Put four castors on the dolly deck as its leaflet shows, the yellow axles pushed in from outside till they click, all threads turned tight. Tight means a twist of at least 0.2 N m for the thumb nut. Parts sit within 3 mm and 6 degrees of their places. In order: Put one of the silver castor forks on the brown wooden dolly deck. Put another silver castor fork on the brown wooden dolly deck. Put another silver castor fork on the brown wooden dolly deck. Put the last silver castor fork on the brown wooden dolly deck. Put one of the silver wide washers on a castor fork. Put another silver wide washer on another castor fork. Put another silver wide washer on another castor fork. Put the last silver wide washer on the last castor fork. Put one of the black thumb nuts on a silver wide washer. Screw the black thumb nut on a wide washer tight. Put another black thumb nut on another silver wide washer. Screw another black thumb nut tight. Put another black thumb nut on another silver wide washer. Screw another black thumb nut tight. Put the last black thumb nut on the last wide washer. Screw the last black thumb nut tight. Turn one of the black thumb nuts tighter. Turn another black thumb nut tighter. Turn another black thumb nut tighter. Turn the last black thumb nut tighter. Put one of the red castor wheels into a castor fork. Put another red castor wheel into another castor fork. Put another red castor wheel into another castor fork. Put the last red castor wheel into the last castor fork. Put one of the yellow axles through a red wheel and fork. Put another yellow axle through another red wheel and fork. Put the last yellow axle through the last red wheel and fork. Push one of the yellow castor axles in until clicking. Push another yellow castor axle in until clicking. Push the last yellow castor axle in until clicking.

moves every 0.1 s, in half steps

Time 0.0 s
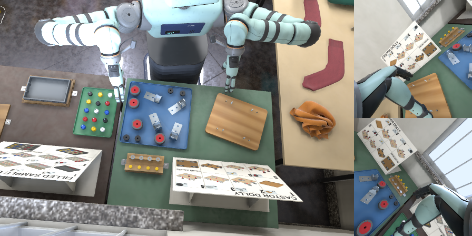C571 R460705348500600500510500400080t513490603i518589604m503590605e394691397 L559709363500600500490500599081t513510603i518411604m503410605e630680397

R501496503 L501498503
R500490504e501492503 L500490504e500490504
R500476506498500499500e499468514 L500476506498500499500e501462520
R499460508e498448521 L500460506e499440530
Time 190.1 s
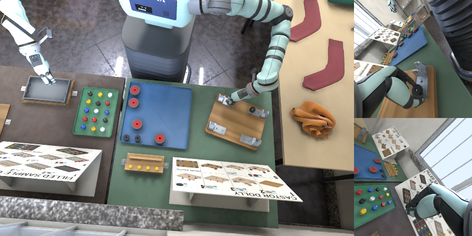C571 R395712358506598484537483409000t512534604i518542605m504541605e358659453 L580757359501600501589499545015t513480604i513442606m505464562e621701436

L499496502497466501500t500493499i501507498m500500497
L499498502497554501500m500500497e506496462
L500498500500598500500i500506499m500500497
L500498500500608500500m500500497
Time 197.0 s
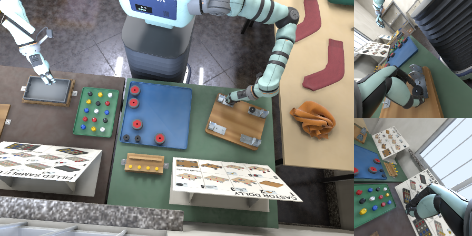C571 R395712358507598484537483409000t512534604i518542605m504541605e358659453 L579757360501600501598499520016t514481604i513441605m505463559e623695425

L501496503498392499500e498496583
L501498503497406501500t500493499i501506499m500500501
L499496502497482501500i501506499m500500497
L499498502497566501500t500494499i500507499m500500497
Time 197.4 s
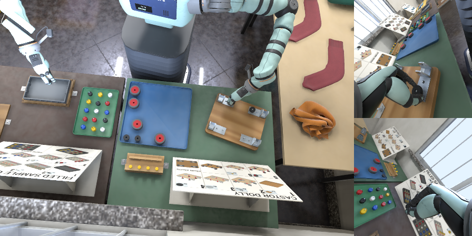C571 R395712358506598484537483409000t512534604i518542605m504541605e358659453 L579757360501600500586499551012t513477604i513443605m505463560e623693436

L500498500499602502500m500500497
L500496500500608500500t500494499m500500497
L500496500500608500500
L499496502500608500500i501506498m500500497
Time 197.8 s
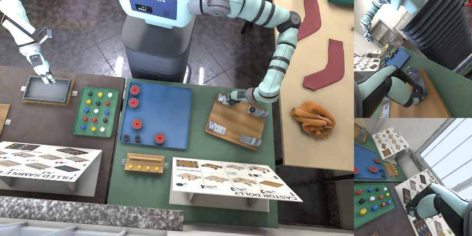C571 R395712358506598484537483409000t512534604i518542605m504541605e358659453 L579757360500600500596500472012t515478605i512444605m506463556e623693419

L499496502500608500500
L499498502501610498500t498495499i501504499
L499496502501610498500t499498499i500501500m500500501
L499496502501594498500t500501500i500499501e477514444
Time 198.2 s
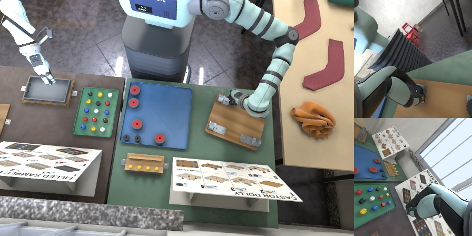C571 R395713358506599484537483409000t512534604i518542605m504541605e358659453 L579757360499600500545500411013t515478605i512444605m506463555e618694401

L499496502501516498500t500501500i500499500
L499498502501434498500t500502500i500498500
L501498503501398498500t500502500i500498500
L501498503500392500500t500503500i500497500e521498577
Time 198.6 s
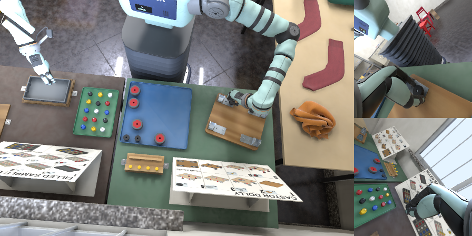C571 R395712358506598484537483409000t512534604i518542605m504541605e358658454 L579757359500600501580500440016t515481605i512441606m506463556e620693406

L501498503498392499500t500502500
L501498503500390500500t499501500m500500503
L499498502500390500500t499500500m500500505
L499498502498392499500t498496500i500504500m500500506
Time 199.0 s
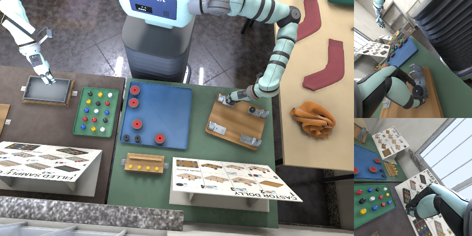C571 R395712358506598484537483409000t512534604i518542605m504541605e358659453 L579757359500600501598499519018t514482605i513440605m506464560e623693425

L501498503498390499500t499496499i500503499
L501496503500406500500t500492499i501507499m499500500
L499496502499484502500t500499500i500501500m500500501
L497498501497566501500t500497500i501504500m500500499e499520465
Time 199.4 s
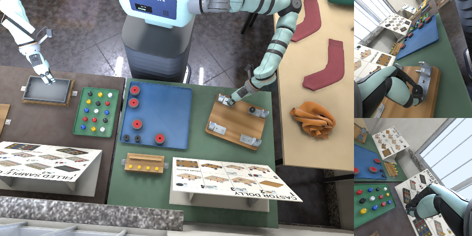C571 R395712358506598484537483409000t512534604i518542605m504541605e358659453 L579757360501600501586499551013t513478604i513442605m505464562e624689434

L497498501497600501500t500495499i501507499m500500498
L500496500499608502500
L500496500500610500500t499493498i500506498m500500497
L499496502500610500500m500500497
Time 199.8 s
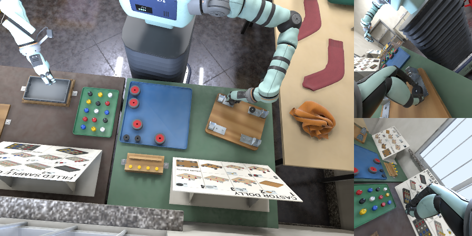C571 R395712358506598484537483409000t512534604i518542605m504541605e358659453 L579758360500600499596500471012t515478604i513444605m505464559e623692418

L499496502501608498500
L498496499501608498500t498495499i500504499
L497494501501610498500t499498500i500501500m500500501
L499494502501594498500t500501500i500499500
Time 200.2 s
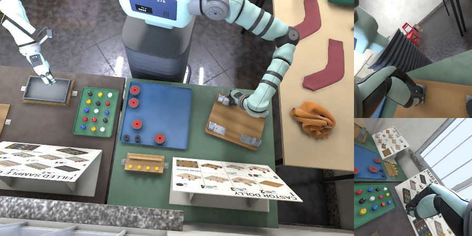C571 R395712358506599484537483409000t512534604i518542605m504541605e358659453 L579757360499600500545500411013t515479605i512444605m505464558e618693401

L499496502501516498500t500501500
L499498502501434498500t500502500i501498500e512498535
L502498505500398500500
L502498505500392500500i500499500e522492575
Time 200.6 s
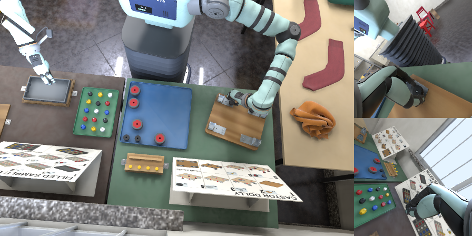C571 R395712358506598484537483409000t512534604i518542605m504541605e358658454 L579757360500600500580501441016t515480605i513442605m505464558e620692406

L502498501501392498500
L500498500501392498500t499501500m500500502
L499498502498390499500i500499500m500500503
L499498502498390499500t498497500i500502500m500500504
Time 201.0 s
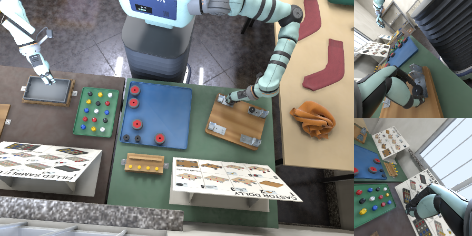C571 R395713358507598484537483409000t512534604i518542605m504541605e358659453 L579757359501600501598499520016t514481605i513441605m505464560e624690424

L501498503498390499500t499498500i500501500e502482576
L501498503498398499500t499494499i500505499m500500499
L499496502497438501500t500494499i501506499m500500497
L497496501t500494499i501507499
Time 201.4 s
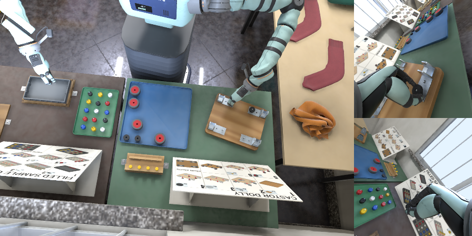C571 R395713358506598484537483409000t512534604i518542605m504541605e358659453 L579757360500600501571499571012t513477604i513442605m505464560e624685435

L499496502m500500497
Lt500494499i500506499m500500497
Le498512506
Li500507499m500500497e491544522
